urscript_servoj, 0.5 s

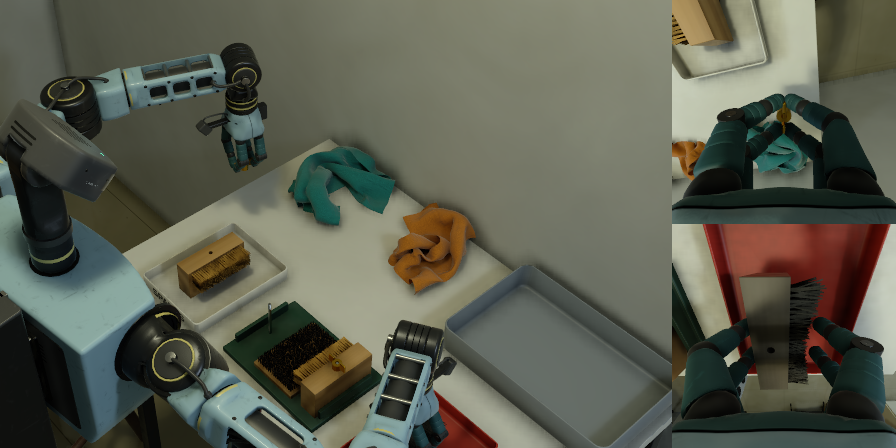R joints 115 98 -123 120 -97 84 -59, 355 -419 68, 0 0 -100, -13 -99 0, 57, tips 19 -36 131, 19 38 131, -19 37 131, -19 -36 131. L joints 90 24 -86 57 -92 94 104, 603 176 146, 0 0 -100, 34 94 0, 0, tips 19 7 131, 19 -6 130, -19 -7 130, -19 6 130. Torso joints 638. Base. Camera -506 -957 1497, 56 45 -69, 65 -76 2
servoj([2.0030, 1.7074, -2.1554, 2.0914, -1.7010, 1.4660, -1.0335]) # right
rq_move(124) # right
set_thumb([0.019, -0.036, 0.131]) # right
set_index([0.019, 0.038, 0.131]) # right
set_middle([-0.019, 0.037, 0.131]) # right
set_ring([-0.019, -0.036, 0.131]) # right
servoj([1.5775, 0.4114, -1.5025, 0.9961, -1.6065, 1.6364, 1.8121]) # left
rq_move(255) # left
set_thumb([0.019, 0.007, 0.131]) # left
set_index([0.019, -0.006, 0.130]) # left
set_middle([-0.019, -0.007, 0.130]) # left
set_ring([-0.019, 0.006, 0.130]) # left
set_torso([0.638])
set_base([0.000, 0.000, 0.0000])

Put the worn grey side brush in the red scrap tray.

servoj([1.9792, 1.7001, -2.1716, 2.0841, -1.7151, 1.4257, -1.0311]) # right
rq_move(155) # right
set_thumb([0.019, -0.037, 0.131]) # right
set_index([0.019, 0.037, 0.131]) # right
set_middle([-0.019, 0.036, 0.131]) # right
set_ring([-0.019, -0.037, 0.131]) # right
servoj([1.5775, 0.4103, -1.5026, 0.9945, -1.6065, 1.6367, 1.8116]) # left
set_thumb([0.019, -0.010, 0.123]) # left
set_index([0.019, 0.023, 0.109]) # left
set_middle([-0.019, 0.023, 0.108]) # left
set_ring([-0.019, -0.024, 0.109]) # left
